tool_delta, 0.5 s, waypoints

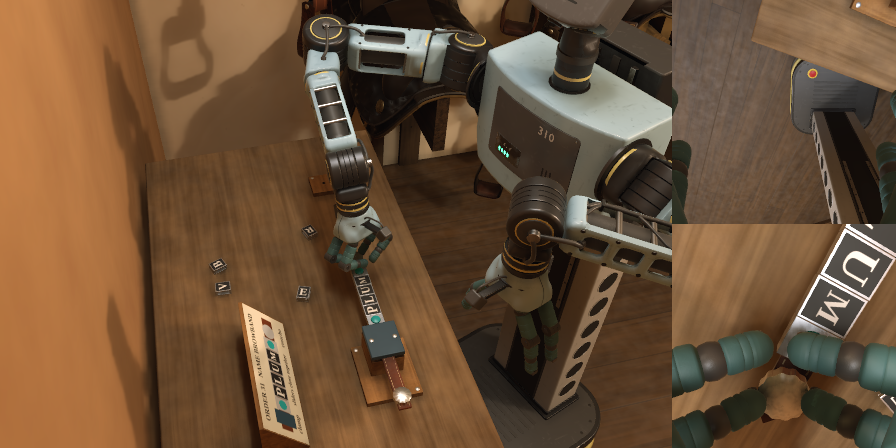R 37 1006 919, 13 98 -15, -76 0 -65, 6, tips 19 -12 106, 19 9 104, -19 17 109, -19 -17 109. L 232 802 613, 0 100 0, -54 0 84, 112, tips 19 66 131, 19 -66 131, -19 -66 131, -19 66 131. Base. Camera 1071, -1 70 72, 100 1 0

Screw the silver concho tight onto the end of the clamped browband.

R485520497469500646509t500497503i500506505m500498501r500503501 L500500500500500500500 B500500500
